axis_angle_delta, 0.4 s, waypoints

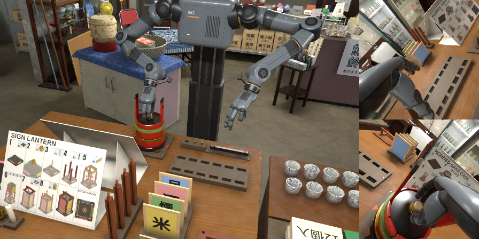R 461 -166 188, 4 2 -100, 100 3 4, 38, tips 17 19 123, 26 74 125, 6 74 124, -13 40 67. L 523 259 275, -1 0 -100, -91 42 0, 96, tips 16 13 122, 29 -105 124, 6 -107 125, -13 -40 67. Base. Camera 1661 328 938, -82 -23 -51, -29 96 4

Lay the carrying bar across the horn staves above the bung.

right position: 0.1 -0.1 2.3; rotation: 0.18 0.96 -0.21 0.4; gripper: 3.9; thumb: 0.0 0.0 0.0; index: 0.0 -0.1 0.0; middle: 0.0 0.0 0.0; ring: 0.0 0.0 -0.1
left position: -1.0 -1.1 -1.2; rotation: 0.16 0.28 -0.95 10.4; gripper: 7.5; thumb: 0.0 -1.7 0.1; index: -0.1 1.3 0.1; middle: 0.0 1.2 0.0; ring: 0.0 0.0 0.0
base: 0.0 0.0 0.0
